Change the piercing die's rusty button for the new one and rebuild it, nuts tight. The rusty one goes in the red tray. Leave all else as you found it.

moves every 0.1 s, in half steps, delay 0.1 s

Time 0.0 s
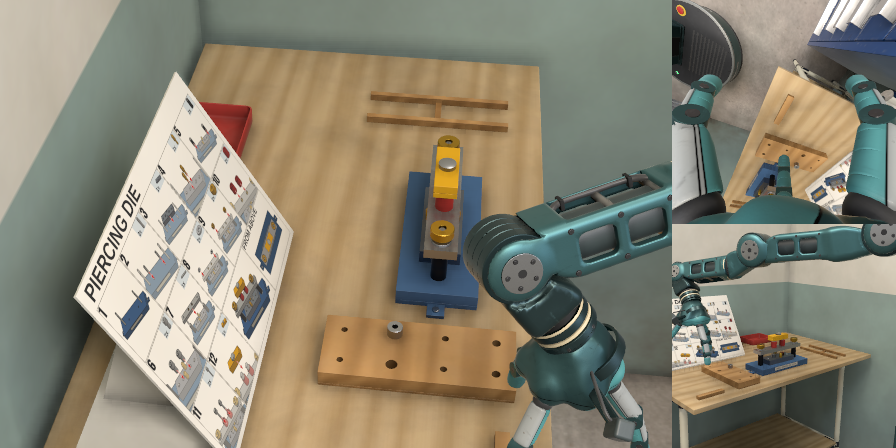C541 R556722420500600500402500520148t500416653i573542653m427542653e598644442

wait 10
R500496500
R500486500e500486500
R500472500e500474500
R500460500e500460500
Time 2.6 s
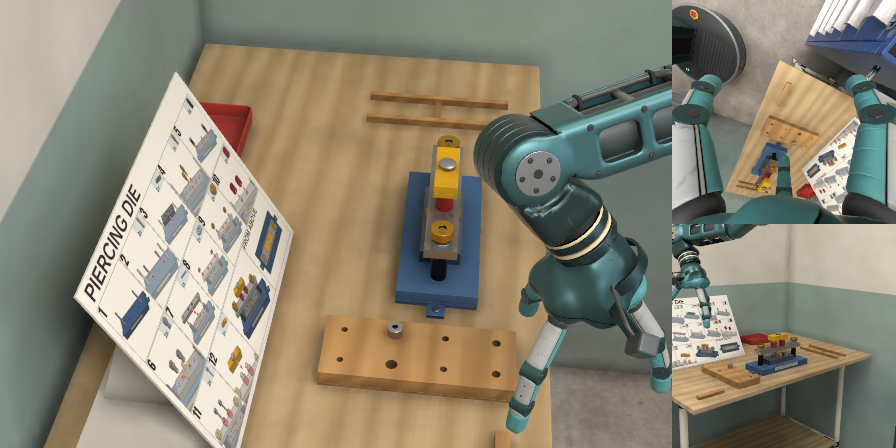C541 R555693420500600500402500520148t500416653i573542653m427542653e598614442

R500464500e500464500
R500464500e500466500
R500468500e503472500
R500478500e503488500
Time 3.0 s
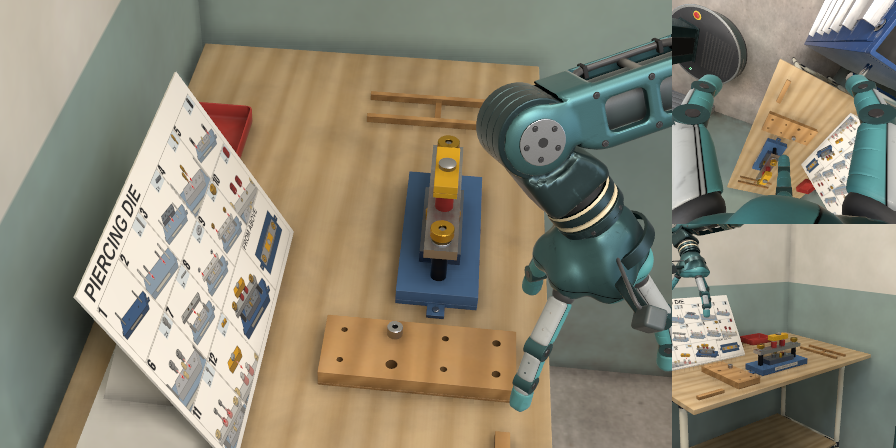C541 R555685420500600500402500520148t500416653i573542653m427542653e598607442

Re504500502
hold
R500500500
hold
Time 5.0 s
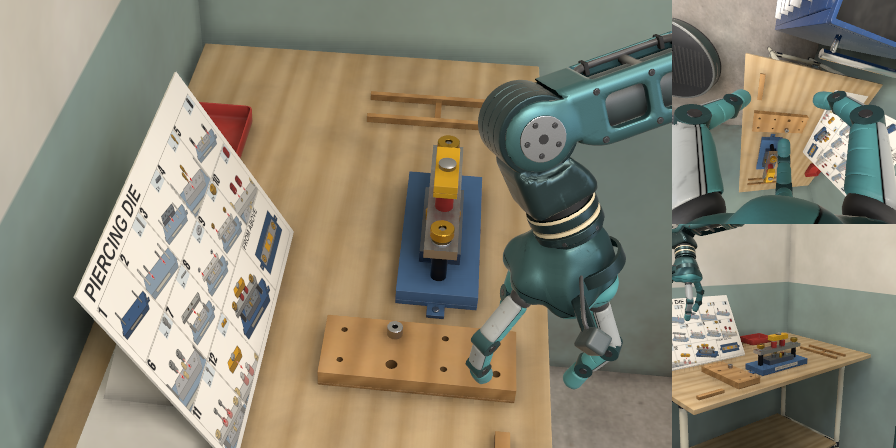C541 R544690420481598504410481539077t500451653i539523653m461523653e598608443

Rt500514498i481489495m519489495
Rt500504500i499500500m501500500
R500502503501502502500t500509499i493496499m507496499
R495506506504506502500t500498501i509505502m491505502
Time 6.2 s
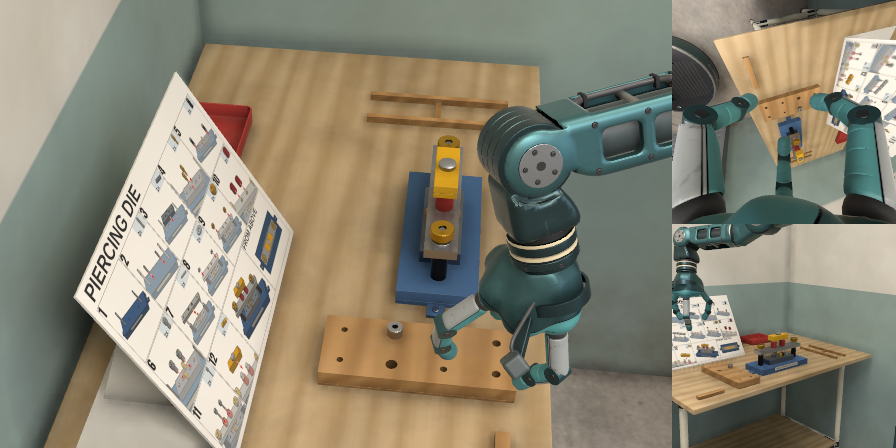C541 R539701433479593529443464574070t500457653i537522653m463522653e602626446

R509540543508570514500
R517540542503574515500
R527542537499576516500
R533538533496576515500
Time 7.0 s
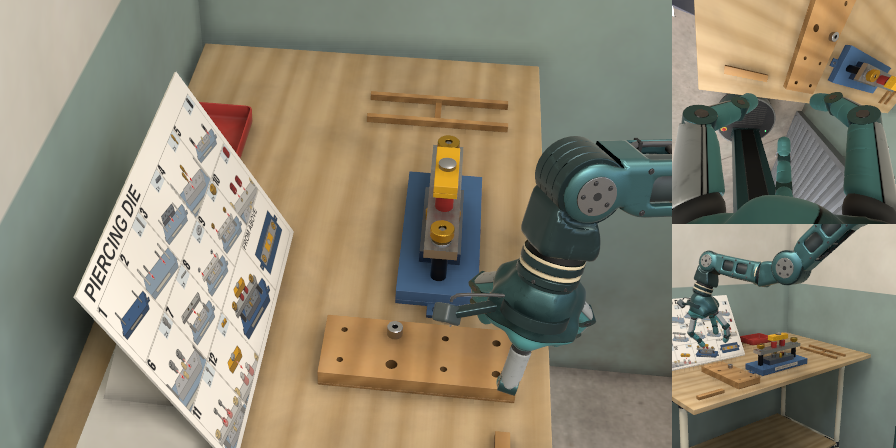C541 R551716446501594534544469584070t500457653i537522653m463522653e623658455

R544516500477564512500
R542510497477558512500
R538506495478552511500
R534500493477546509500
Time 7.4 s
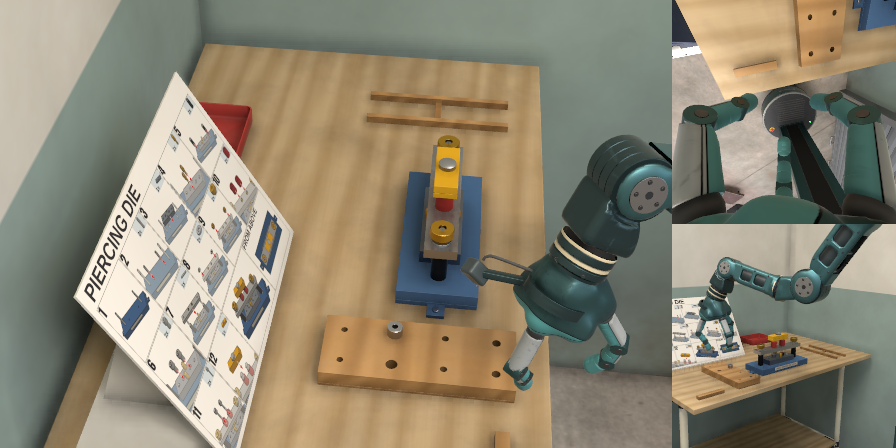C541 R560718445503599517578487562070t500457653i537522653m463522653e636668459

R529498492479538508500
R523496494482530506500
R517496496486524505500
R512496496490516503500
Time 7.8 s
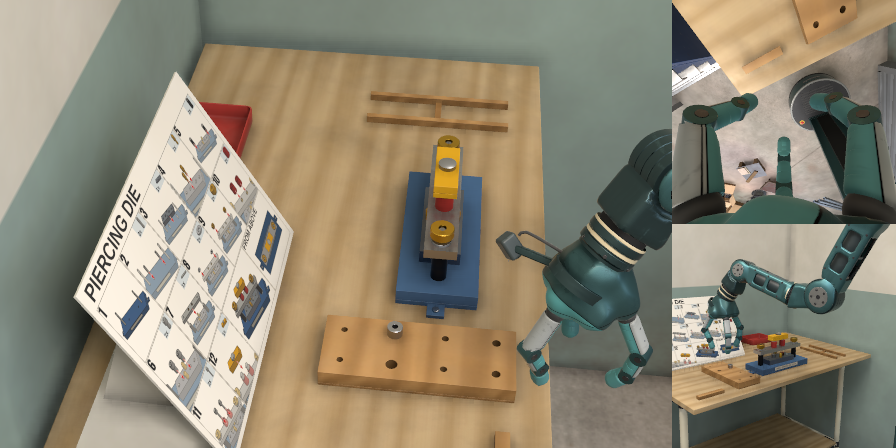C541 R565718443501600502590498543070t500457653i537522653m463522653e644672461

hold
R502500499498502501500
hold
hold
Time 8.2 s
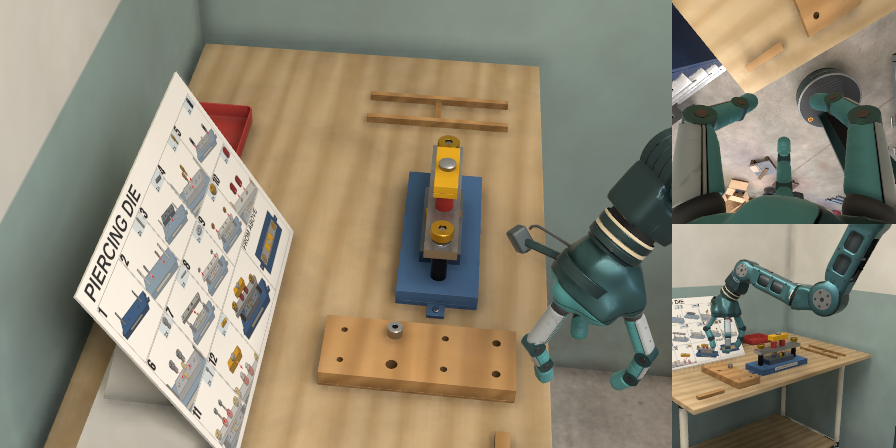C541 R566717443500600500592500539070t500457653i537522653m463522653e646673461

hold
B500500498
B500500490
B500500475
B500500459
R500500503 B500500445
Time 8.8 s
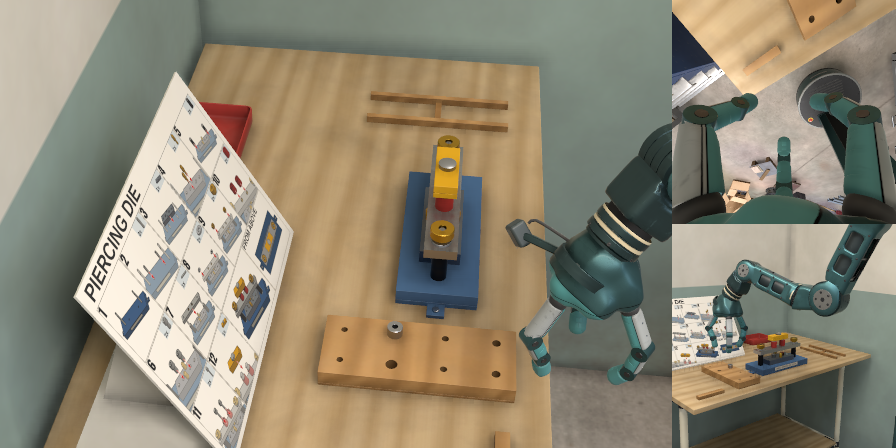C541 R565717448500600500594500535070t500457653i537522653m463522653e646673464

B500500435
R501500504 B500500427
B500500424
B500500425
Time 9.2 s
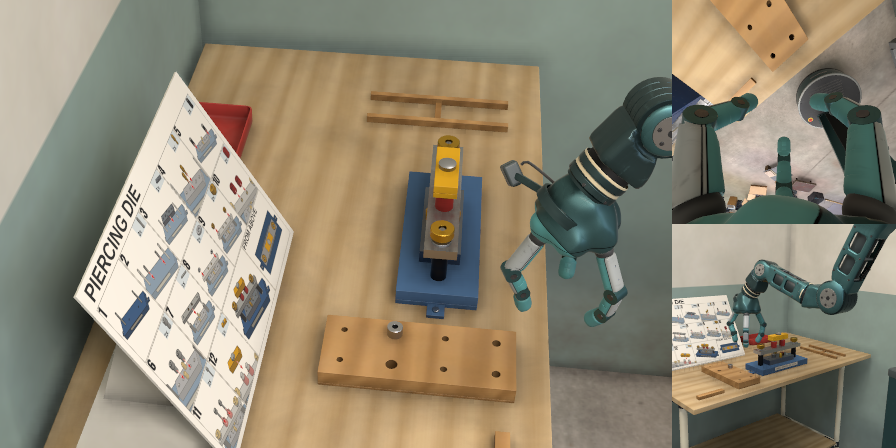C541 R565717475500600500599500517070t500457653i537522653m463522653e647673475

B500500431
B500500438
B500500449
R499500498 B500500463
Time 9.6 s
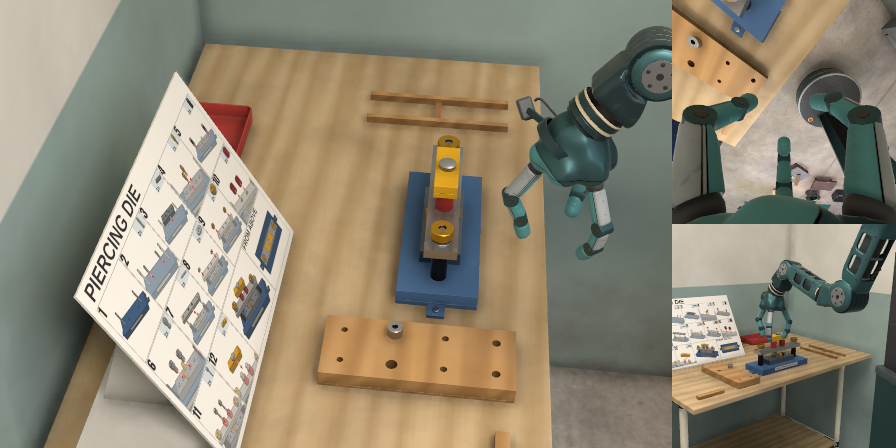C541 R569717500500600500600500498070t500457653i537522653m463522653e650673484

B500500479
R498498497 B503500493
R499500496 B513500498
B528500498
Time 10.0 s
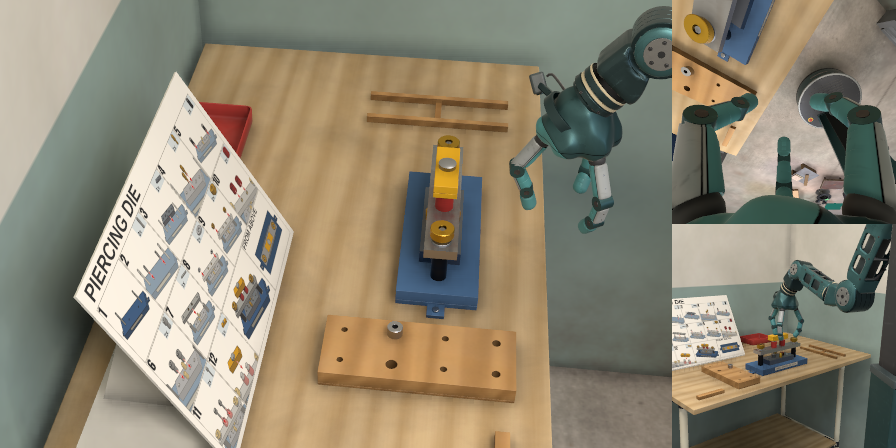C541 R571717508499600500600501492070t500457653i537522653m463522653e649673487

R495504503 B543500496
B554500495
B559500493
R495502503499500498500 B559500493
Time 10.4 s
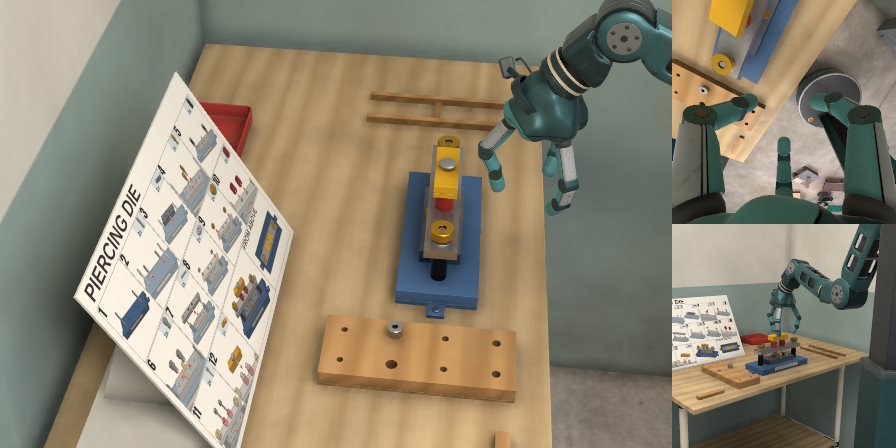C541 R555718523500600500600500491070t500457653i537522653m463522653e634673501

R502498499 B554500493
B544500494
B529500496
B514500498
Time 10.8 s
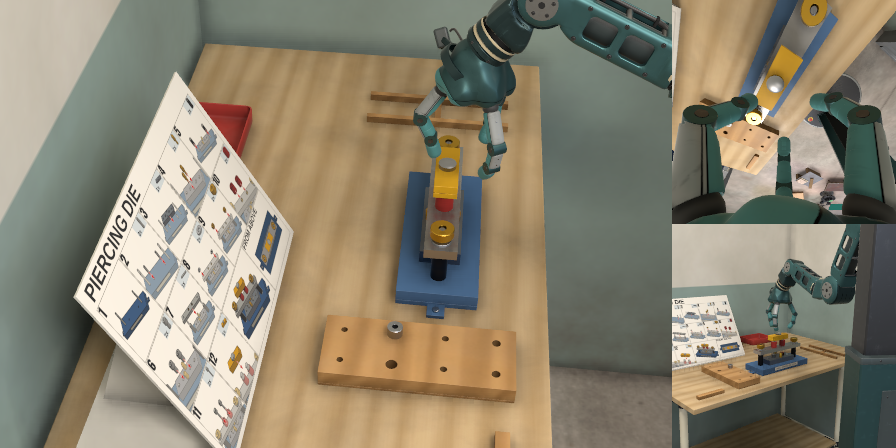C541 R541718537500600500599500489070t500457653i537522653m463522653e620673514

hold
hold
hold
hold
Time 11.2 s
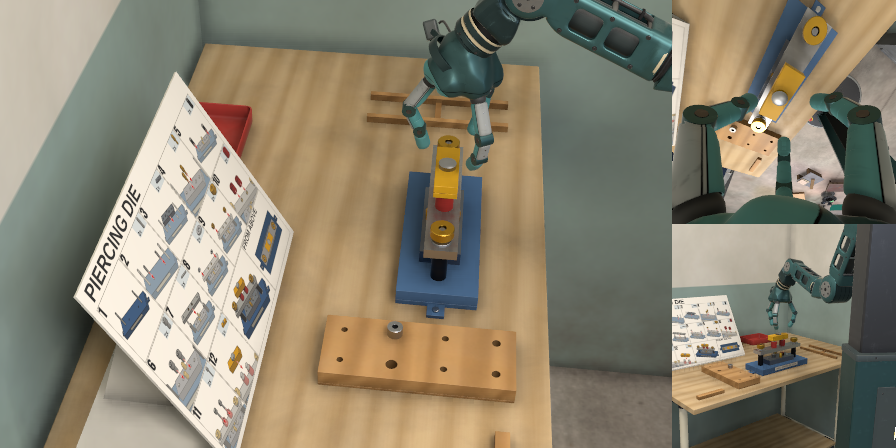C541 R541717538500600500599500489070t500457653i537522653m463522653e619673515

hold
hold
hold
hold
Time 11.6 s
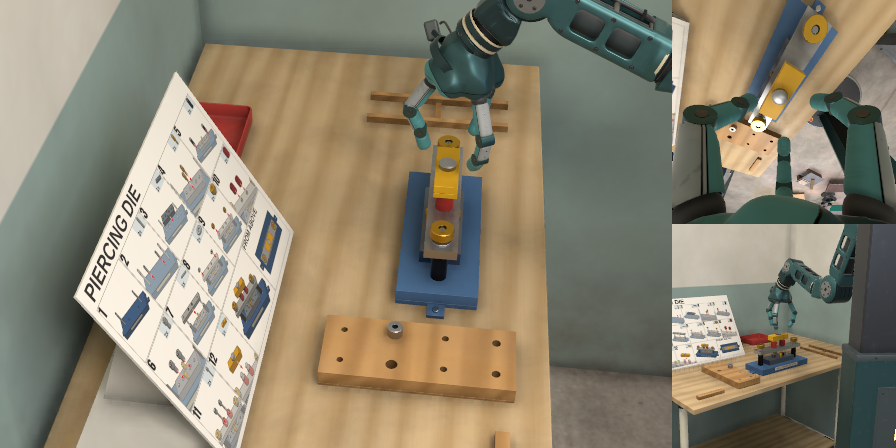C541 R540718538500600500599500489070t500457653i537522653m463522653e619673515

R505522504
R504548509
R503562508
R499556506
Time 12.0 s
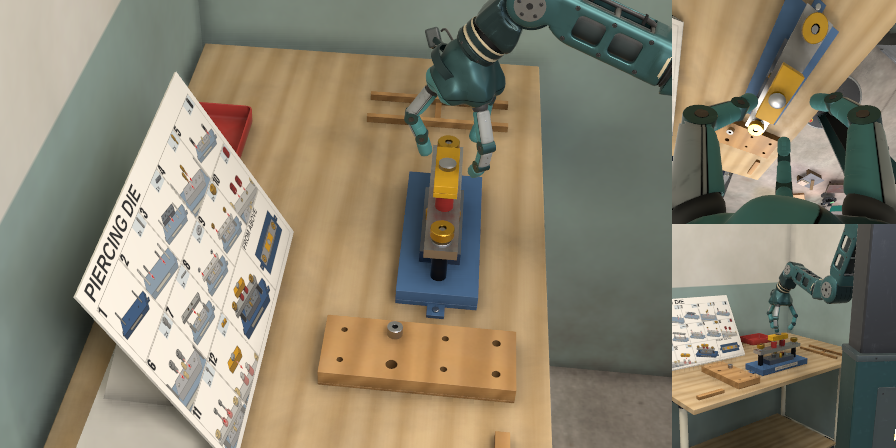C541 R541724539500600500599500489070t500457653i537522653m463522653e620673515

R500536503
hold
R502500499
Rt500503500i497499500m503499500
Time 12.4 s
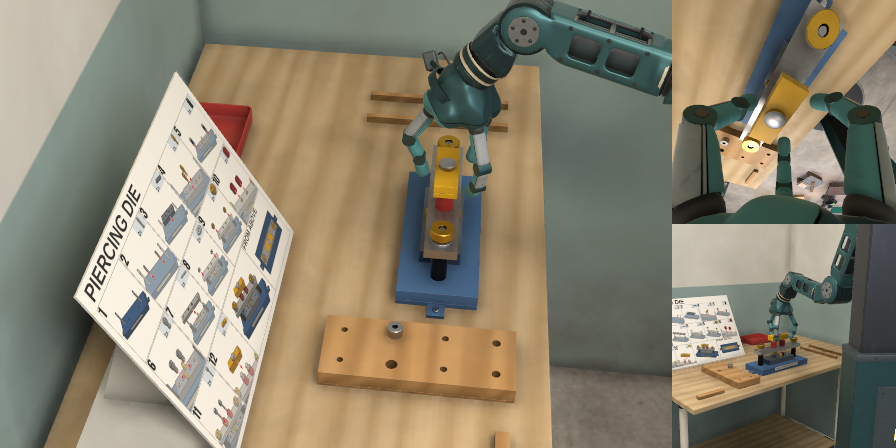C541 R541730539500600500599500489070t500457653i537522653m463522653e621674515

Rt500509500i493496500m507496500
Rt500512500i489494500m511494500
Rt500513500i489494500m511494500
Rt500500499i489494500m511494500
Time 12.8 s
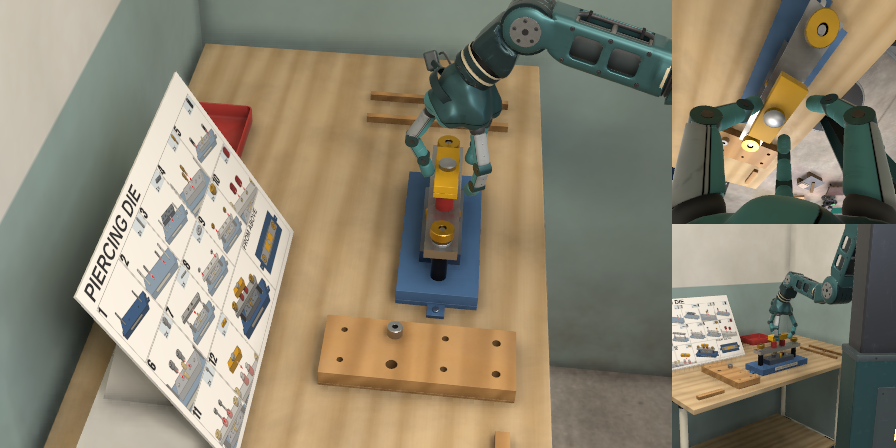C541 R541730539500600500599500489052t500466653i530517653m470517653e621674515

Rt500497499i489494500m511494500
Ri489494500m511494500
Rt500501500i492495500
Rt500505499i497498497m503498497
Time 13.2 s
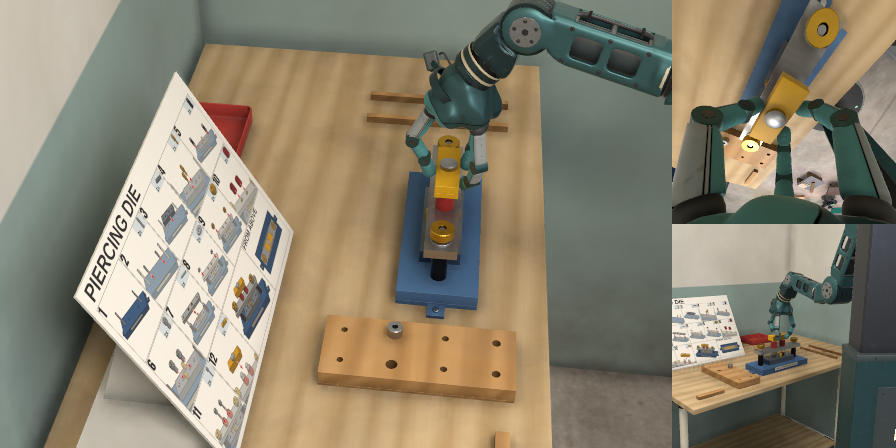C541 R542730539500600500599500489036t500464652i518511653m482510653e621674514

Rt500510498i495497496m504497496
Rt500512497i493496495m506496495
Ri494496496
hold
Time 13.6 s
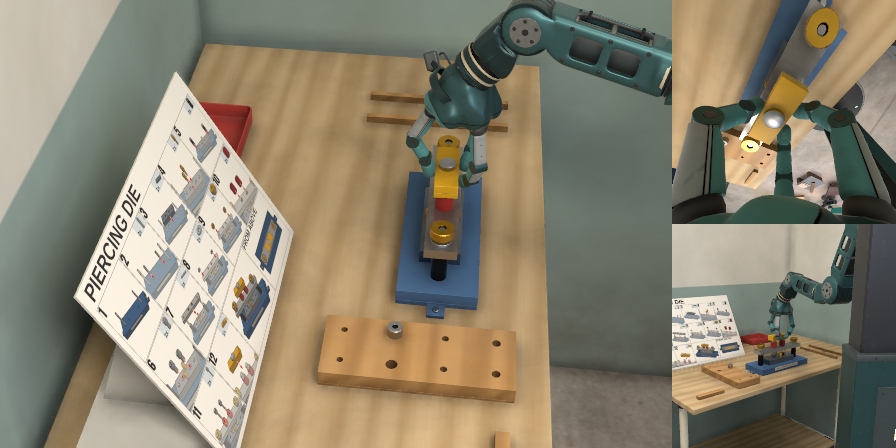C541 R541730539500600500599500489032t500465652i517510651m484509651e621674514

Rt500510497i495496497m505497497
Ri495496497
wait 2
Ri496496498m504496498
R500496500i496496498m504496498
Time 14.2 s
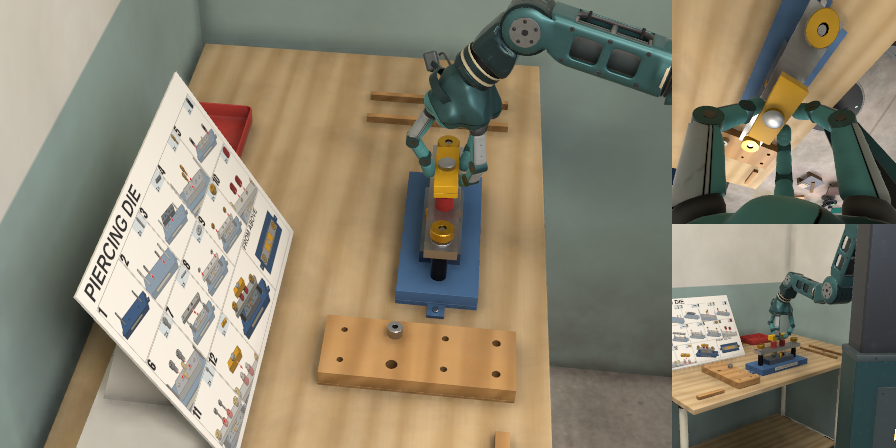C541 R541730539500600500599500489032t500465652i516509651m484509651e621674515

Ri496496498m504496498
Rt500511497i496496498m504496498
Ri496496498m504496498
Ri496496498m504496498
R500496500i496495498m504496498
R500492500i496495498m504496498
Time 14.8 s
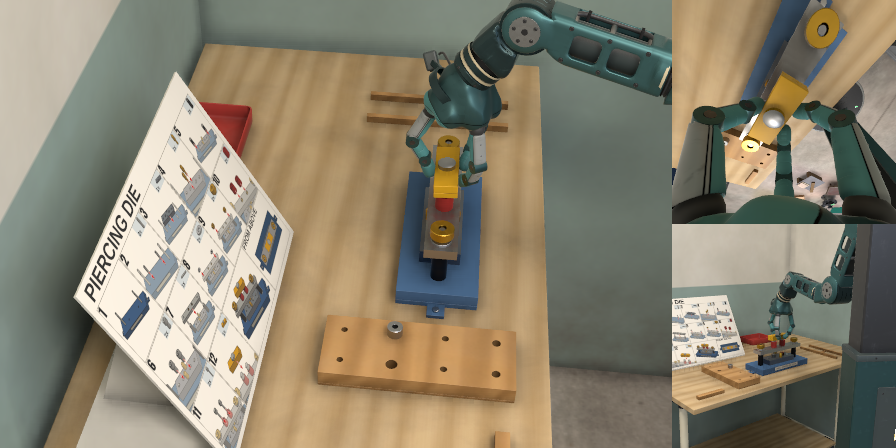C541 R541730539500600500599500489032t500465653i517510651m484509651e621674515

R500486500i496495498m503496498
R500482500i496495497m503496498
R500478500i496495497m503495498
R500470500t500511496i496495497m503495498
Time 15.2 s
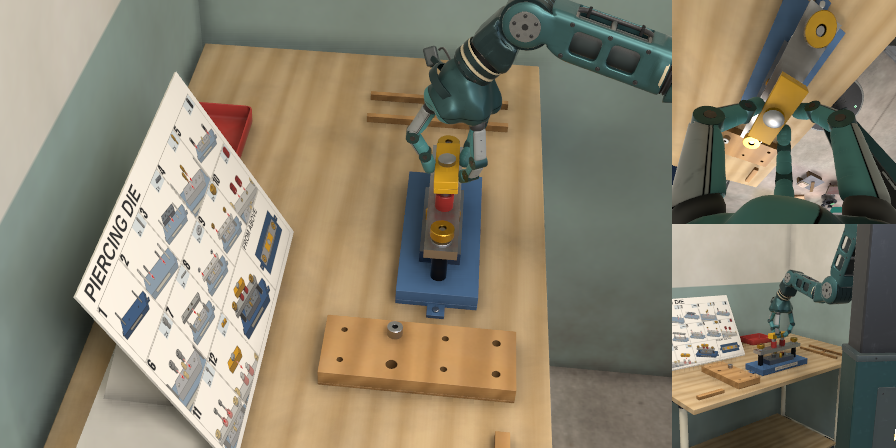C541 R541726539500600500599500489032t500465653i516510651m484509651e621673515

R502472499i497495498m503495498
Ri497495498m503495498
Ri497495498m503495498
Ri497495498m503495498
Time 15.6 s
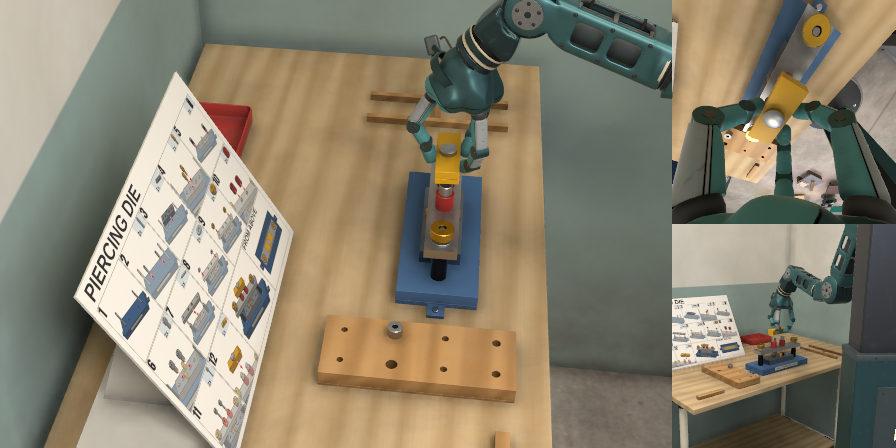C541 R541724539500600500599500489032t500466652i517510651m484509651e621673515

R500496500i497495498m503495498
R519494499501502502500i497495498m502495498
R555494495501502504500i497495498m502495498
R586514490500500507500i497495498m502495498
R595546489500500507500i497495498m502495498
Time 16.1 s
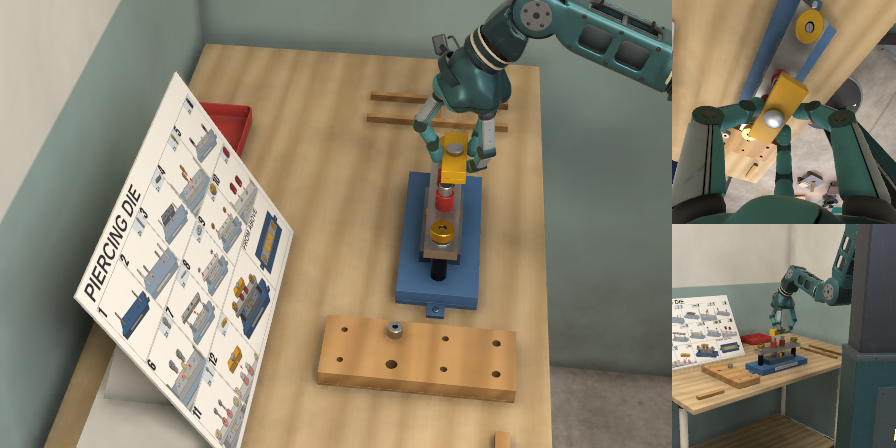C541 R548724538498600500599502488032t500466652i517510651m484509651e631677512

R585578488501500504500i497495498m502495499
R564600493501500504500i497495498m502495499
R541610495i498495498m502495498
R523610498i498495498m502495498
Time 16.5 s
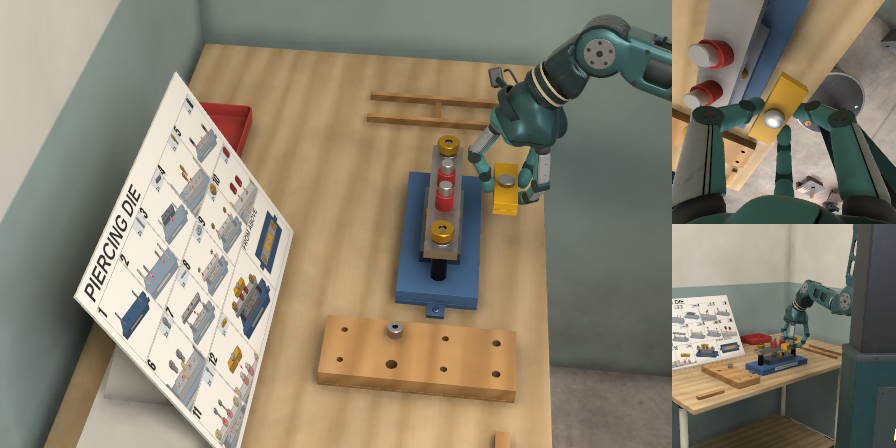C541 R564741537494600501599506488032t500466652i517510651m483510651e645680506

R510592497i498495498m502495498
R504568499i498495498m502495498
R501540502t500506498i499497499m501498499
R500516500501498502500t500499500i500500501m501500500
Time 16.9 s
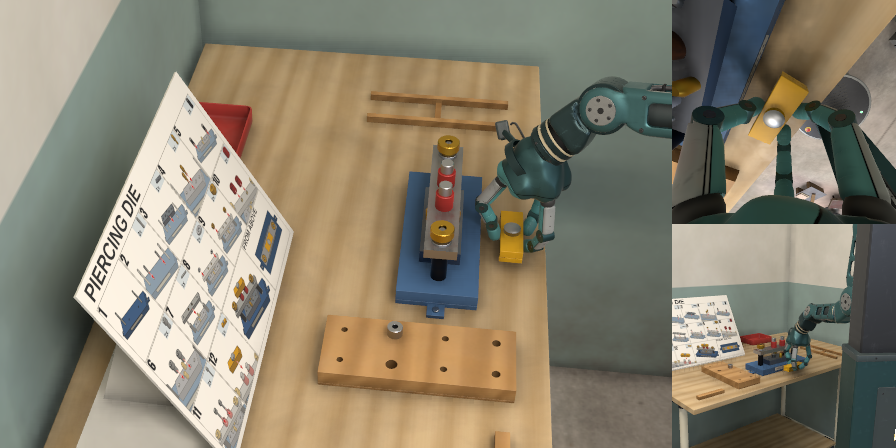C541 R566760536495600501599505488032t500465652i517510651m483510651e642680508

Ri501501500m499500500
R502500499500498500500t500499500i502501500m498501500
Rt500499500i502501500m497502500
Rt500498500i503502500m497502500
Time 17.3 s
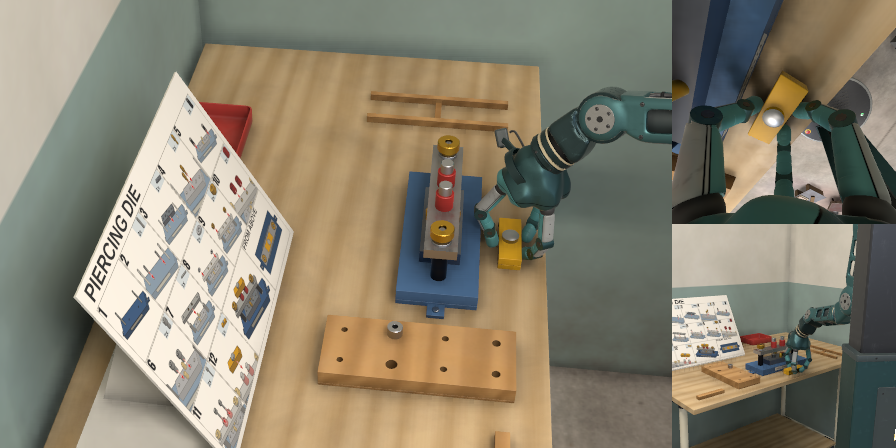C541 R566760536494600501599506490036t500463652i518510651m482510651e642679508

Rt500492500i512507501m488507501
Rt500488500i518510501m483510501
Rt500492500m485509501
R502502499t500498500
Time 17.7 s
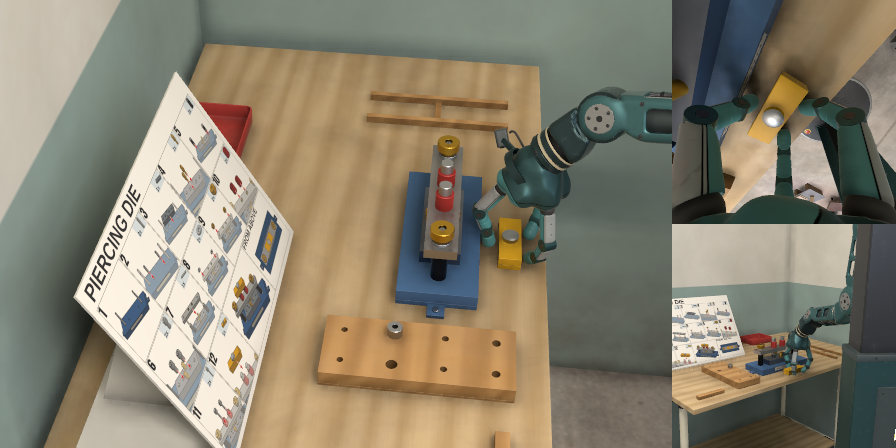C541 R566760536494600501599506490062t500454653i531518653m469518652e642679508

Ri504502500m495503500
Ri503502500
Ri503502500m497502500
Ri503502500
R500496500t500503500i499499501m501499501
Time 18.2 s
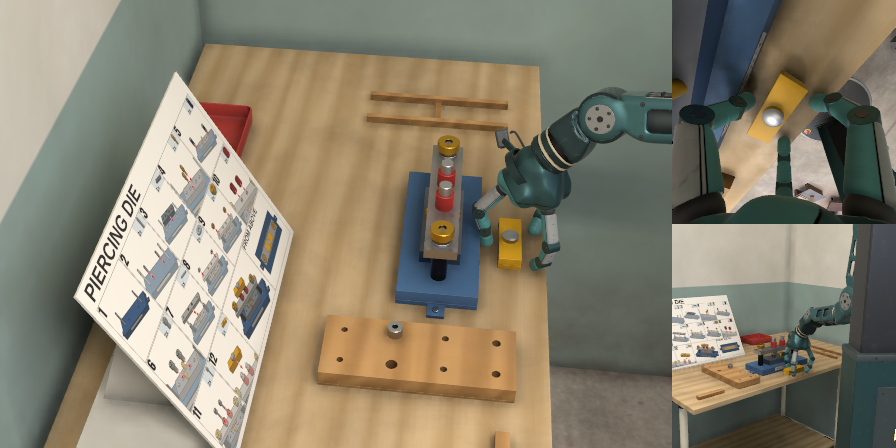C541 R566760536494600501599506490071t500454652i537521652m463521652e642680508

R500470500t500508500i492496500m507496500
R499438498t500512500i490494500m510494500
R494410495502496499500t500511500i495497500m504497500
R485400489501492494500t500505500i496498500m504498500
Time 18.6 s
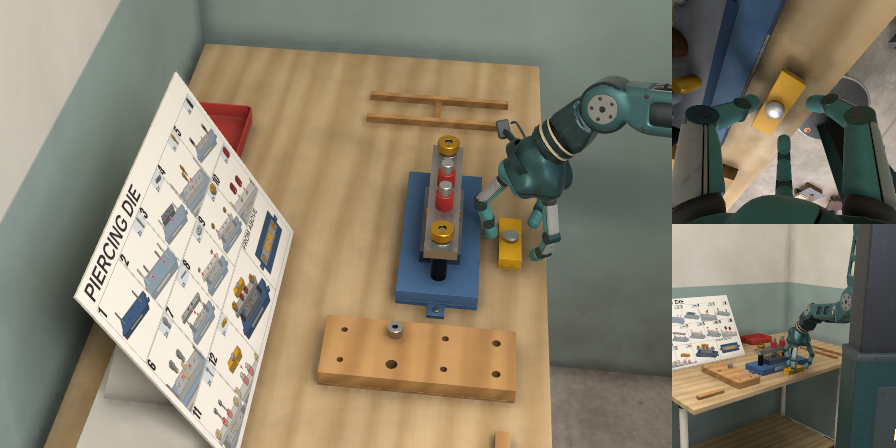C541 R566752536494600501599506490054t500463653i530517652m470518652e645680506

R468398479501486492500t500502499i496498499m503498499
R451406469502478489500t500508497i488493496m512493496
R433422457504472485500t500502500i498499500m502499500
R418440448502468482500t500506499i494497498m506497498
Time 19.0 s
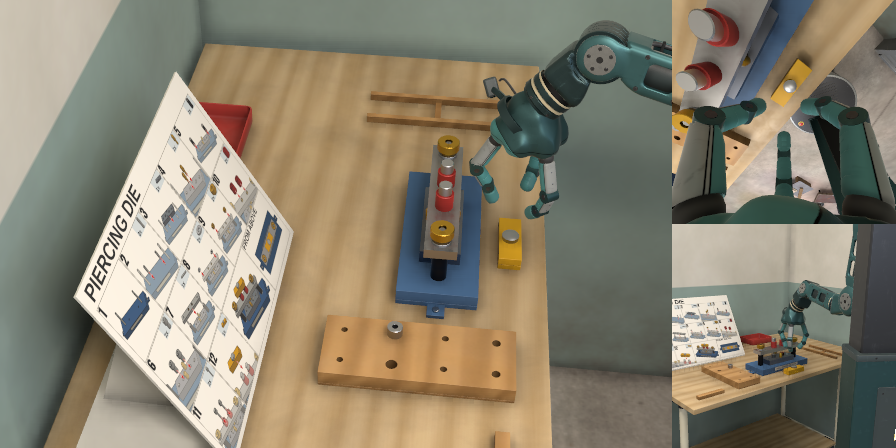C541 R557730530501600503600499505037t500471651i522513650m477513650e636679508

R409464442500464480500t500497502i505503502m495503502
R408484440500464480500t500497501
R424510449498470484500
R446528462499478488500
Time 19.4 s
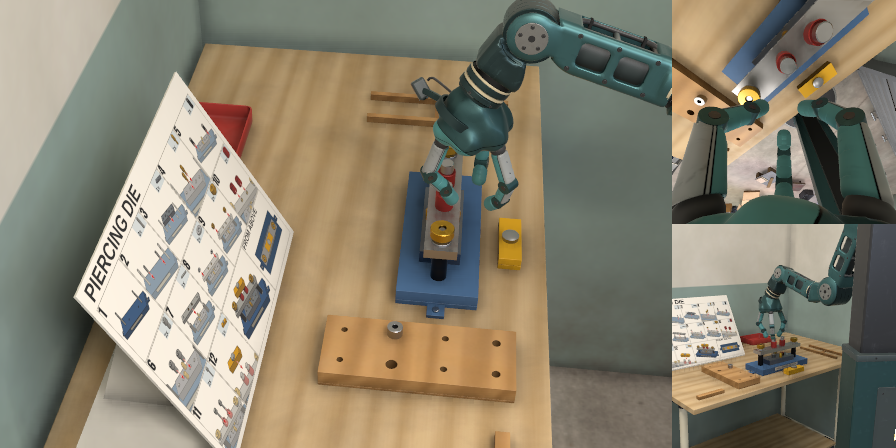C541 R541725519513599506595486526044t500469652i526515652m473515652e613670509

R473526480499488496500
hold
R501500502498500501500
hold
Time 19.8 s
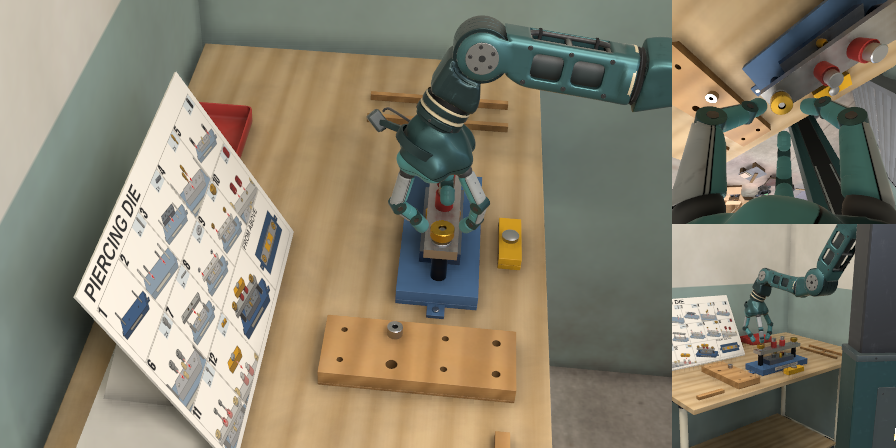C541 R536729516516598506592482534046t500468652i527515652m472516652e608668509

hold
hold
hold
R498502501
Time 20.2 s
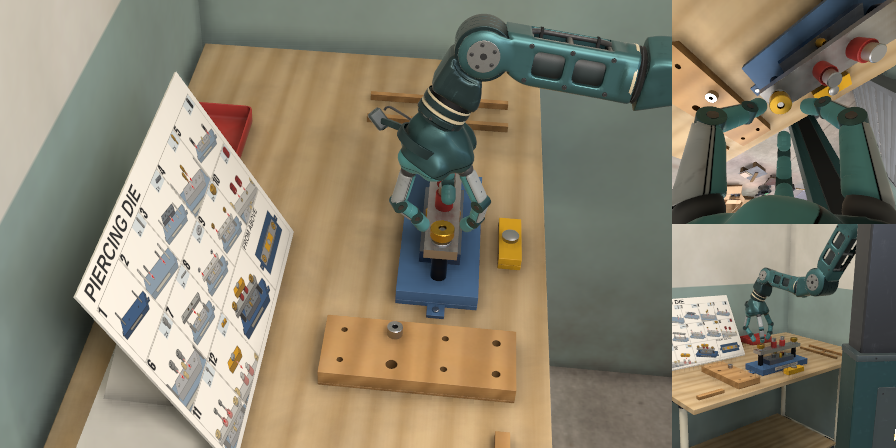C541 R536729516517598506592482534047t500468652i527516652m472516652e608668509

R498502501
hold
hold
R497512500
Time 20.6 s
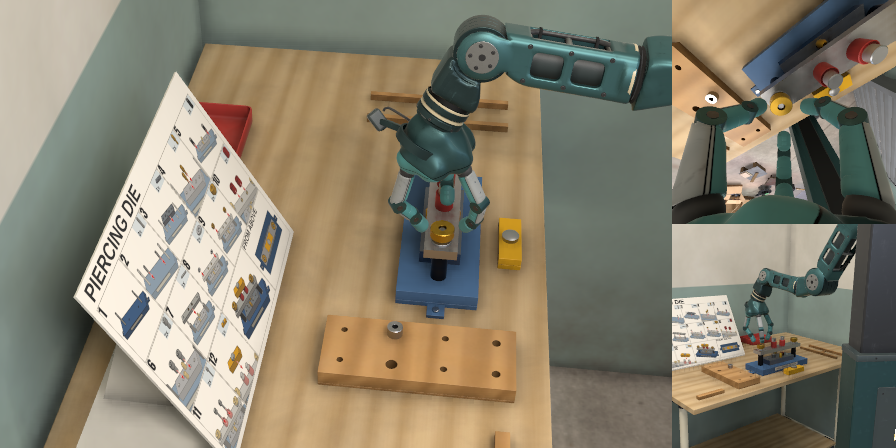C541 R535730516517598506593482534047t500468652i527516652m472516652e608668509

R497526500
R498534501
R498530501
R500518500501500502500
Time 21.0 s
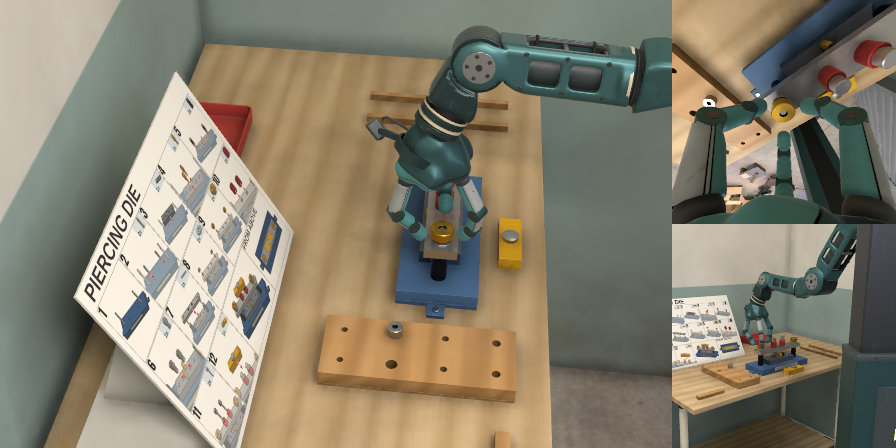C541 R535735516517598506592482534047t500468652i527516652m472516652e607667510

hold
hold
R500500500t500503500i498499500m502499500
Rt500508500i493496500m507496500
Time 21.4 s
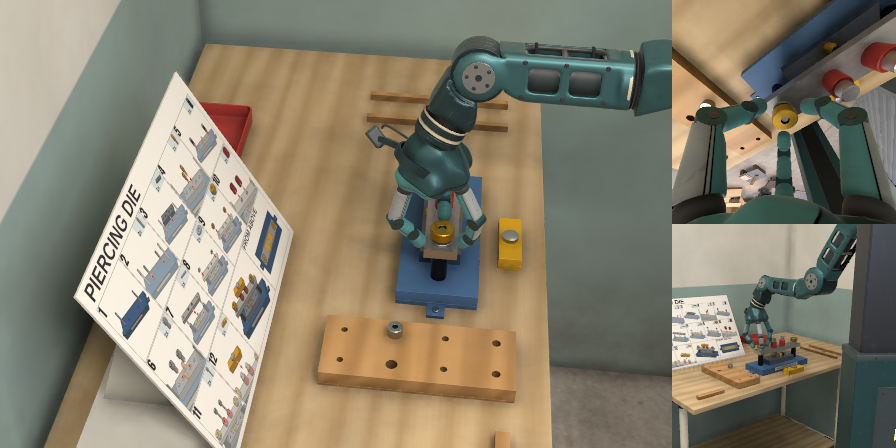C541 R535736516516598506593483534046t500468652i527516652m472516652e607667509

Rt500512500i490494500m510494500
Rt500508500i493496500m507496500
Rt500507497i491495496m508495496
Rt500513493i482490490m516491491
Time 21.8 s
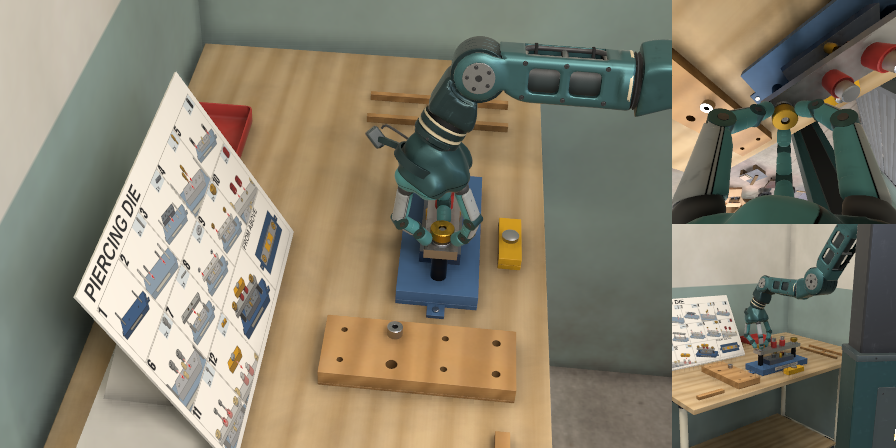C541 R535736516516599506593483534029t500478653i520512653m480512653e607667509

Rt500517491i477487486m521488487
hold
Rm519489489
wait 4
R500494500
hold
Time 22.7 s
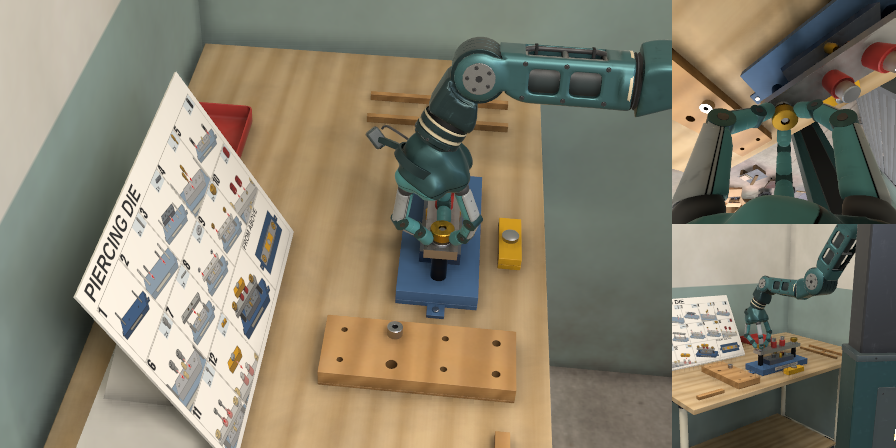C541 R535737516516599506593483534026t500479651i519511652m482511651e607667509

Rt500517492i477486486m521488488
Rt500520490i474484483m524486485
Rt500522488i471483480m526485483
R500494500500492500500t500523487i470482478m527484481
R502494499500450500500
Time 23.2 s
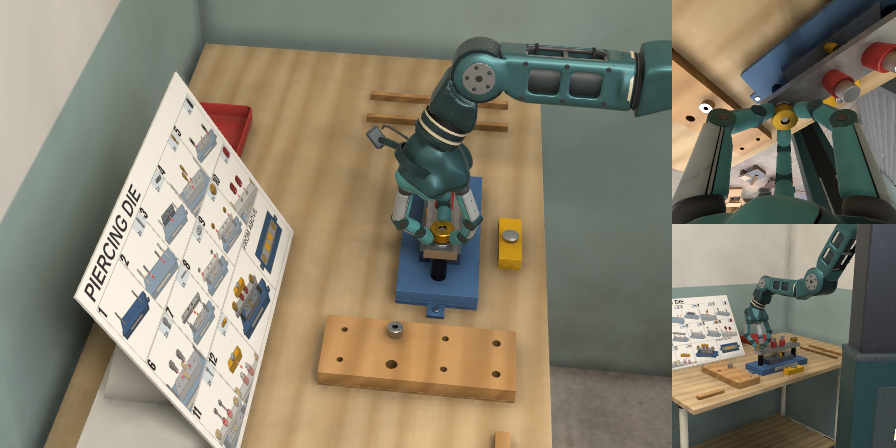C541 R535737516516599506592483534026t500479651i519511652m482510651e607667509

R503494498500404500500i470482479
R503494498500380500500
R503494498499376498500
R503494498499374498500
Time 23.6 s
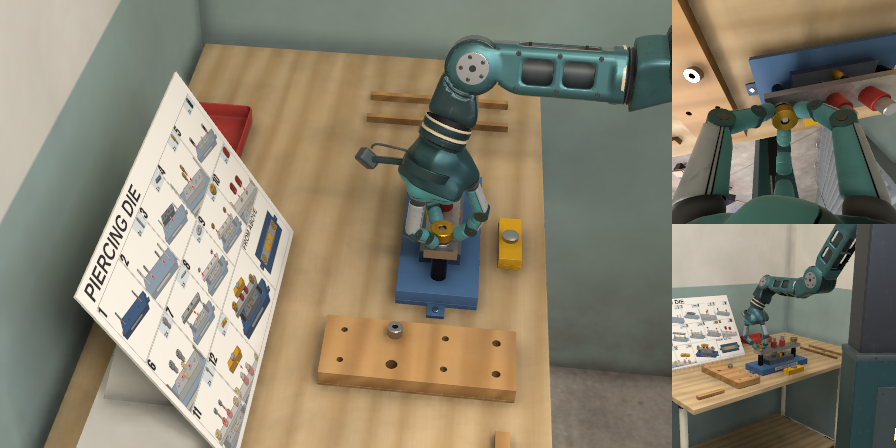C541 R535737516509598515552482584025t500480651i519511652m482510651e603664511

R504494499500374500500
R503494500500376500500
R503494500502376499500
R503494500502376499500
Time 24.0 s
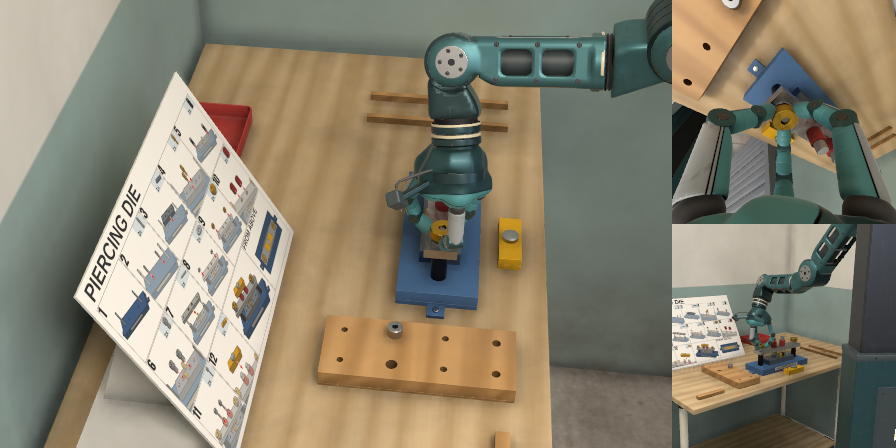C541 R536737516494598516467482593025t500480651i519511652m482510651e596659512

R501494502500374500500
R501494502502374499500
R500494500502376499500
R498494501502376499500
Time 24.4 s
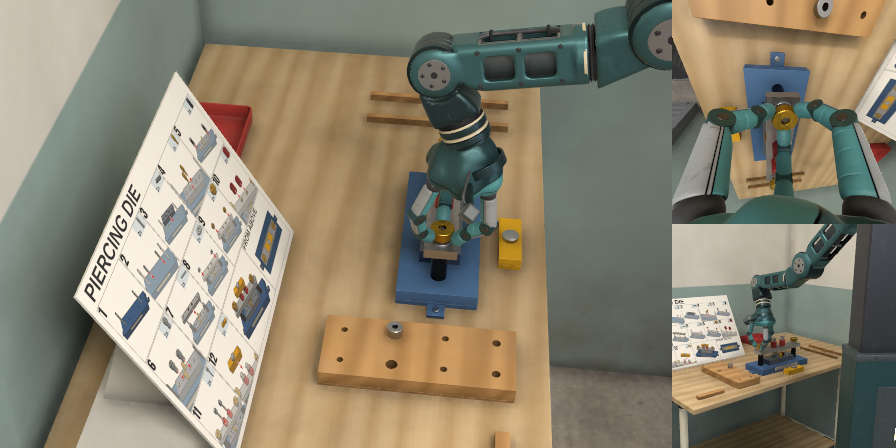C541 R536737516483598505407482532025t500480651i519511652m482510651e591654511

R498494501501374502500
R497494500501374502500
R497494500501374502500
R496494498501374502500t500522488i470482478
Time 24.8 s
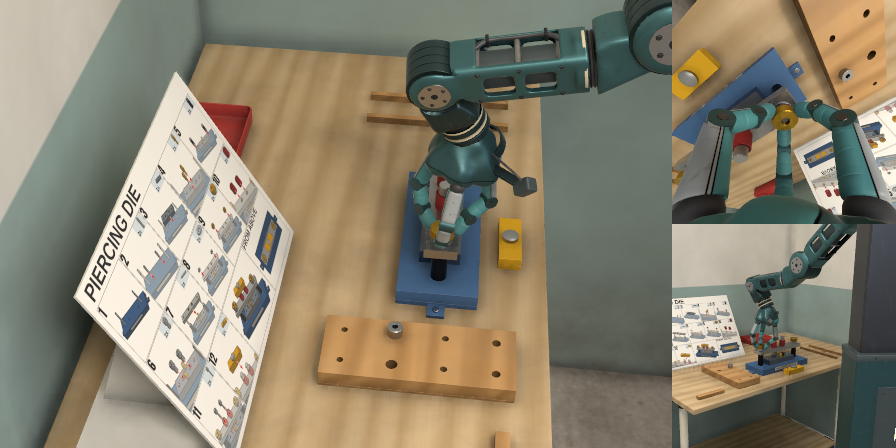C541 R536736516486598490416482449025t500480651i519511652m482511651e593656508

R498494497502374503500
R498494497502374503500
R499494496502374503500
R498494494500372503500
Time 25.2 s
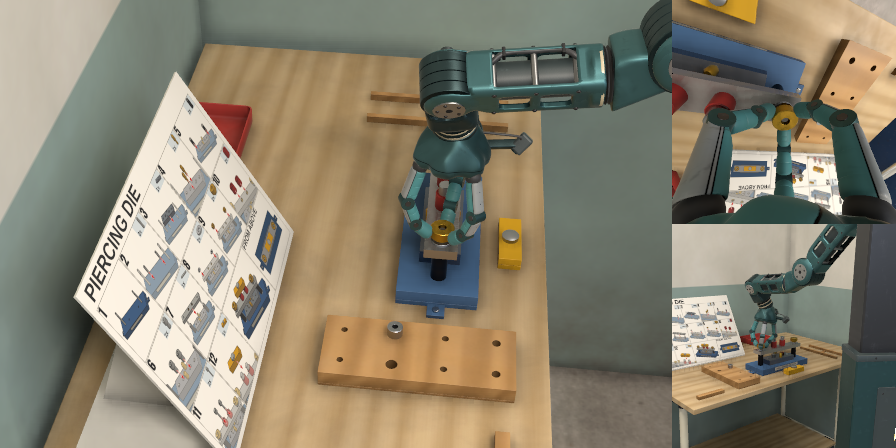C541 R535736517499598482487482402025t500480651i519511652m482511651e599662506

R499494496500372503500t500517492i477486485m522488487
R501494494500374503500t500506498i491495496m508496497
R501494494501390504500t500499500i501500500m499500500
R504494495500474503500t500499500
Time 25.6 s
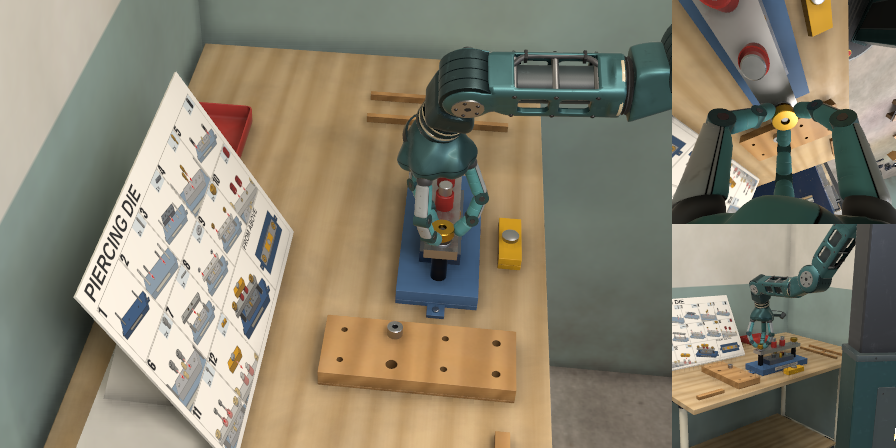C541 R535736516513598488568482429027t500479652i519511652m481511652e605666506

R505494497500564503500t500499499i501501499m499501499
R503496498500614503500t500500499i502501500m498501500
R503500498500624500500t500497499i506503500m495503500
R500500497500624500500t500494500i506504501m494504501
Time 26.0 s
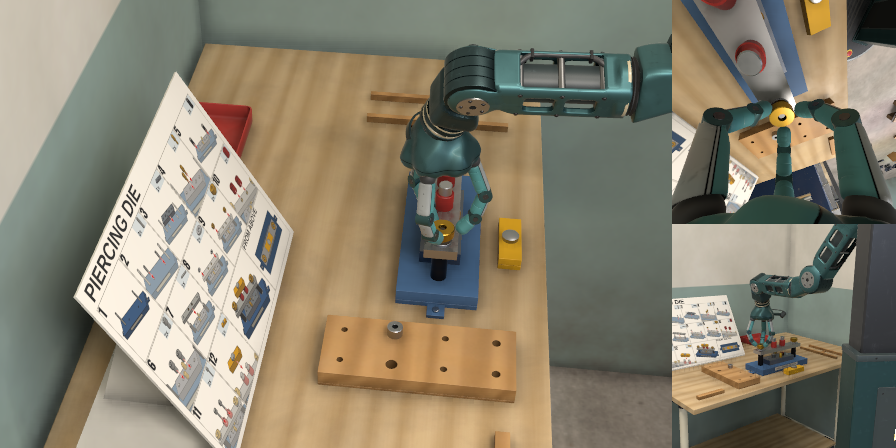C541 R536735516505598483532482407033t500474652i521512652m479512651e602664506

R502500499500626500500t500494500
R503500500500626500500t500495501m496502501
R503498500499626498500t500499500i502501500
R502498499499624498500
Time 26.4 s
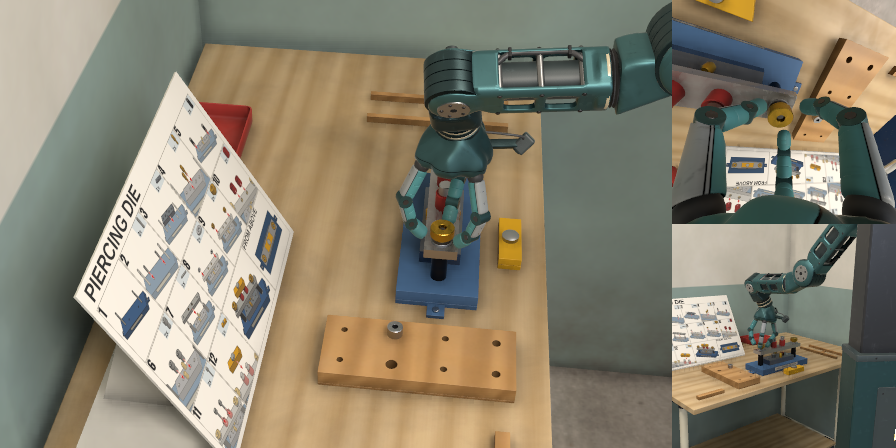C541 R536735515490598485447482417046t500467652i526515652m474515652e595659506

R500500497499624498500t500501500
R502500499500624497500
R500498500499624498500
R499498498500624500500
